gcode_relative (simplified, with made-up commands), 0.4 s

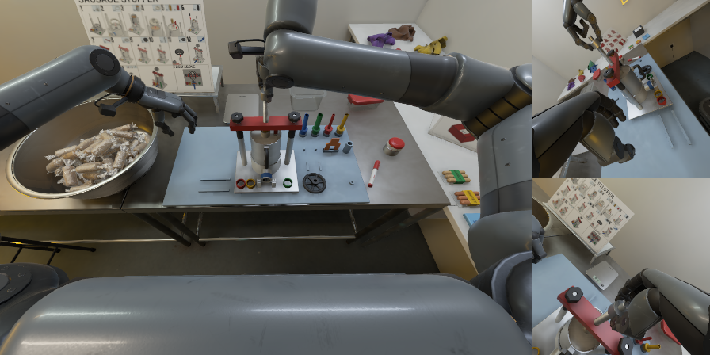R 571 -6 346, 1 -1 -100, 98 18 1, 21, tips 17 27 123, 25 66 125, 6 62 123, -13 42 57. L 549 257 233, 0 0 -100, -31 95 0, 42, tips 17 -17 123, 26 -77 124, 6 -76 124, -13 -41 66. Base. Head 0 58. Camera 118 -1 653, 52 0 -85, -1 -100 0

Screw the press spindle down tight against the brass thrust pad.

T1 G91 G1 X-0.2 Y1.6 Z0.8 A0.1 B0.2 C-18.5 S7.2
T1 M100 (thumb) -4.4 -16.7 5.0
T1 M100 (index) 1.0 8.4 2.4
T1 M100 (middle) 0.0 4.9 2.2
T2 G91 G1 X0.0 Y0.0 Z0.0 A0.0 B0.0 C0.0 S42.1
M100 (base) -0.1 0.0 0.0
